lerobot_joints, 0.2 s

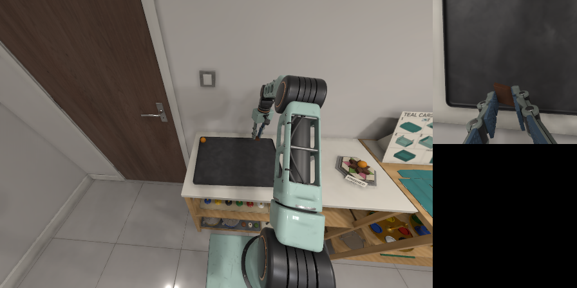R joints 8 55 3 66 -4 59 -24, 660 -69 103, 0 -1 -100, -35 94 -1, 25. Torso joints 438. Base. Camera 0 140 714, 68 4 -73, 6 -100 0
{"j1.pos": 7.9, "j2.pos": 54.8, "j3.pos": 3.5, "j4.pos": 66.1, "j5.pos": -3.9, "j6.pos": 58.9, "j7.pos": -24.3, "grip.pos": 18, "t1.pos": 438.4, "forward.pos": 0.0, "left.pos": 0.0, "turn_left.pos": 0.0}

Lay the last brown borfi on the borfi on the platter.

{"j1.pos": 13.0, "j2.pos": 56.0, "j3.pos": 3.9, "j4.pos": 63.7, "j5.pos": -4.6, "j6.pos": 60.2, "j7.pos": -31.1, "grip.pos": 17, "t1.pos": 438.3, "forward.pos": 0.0, "left.pos": -0.1, "turn_left.pos": 0.0}
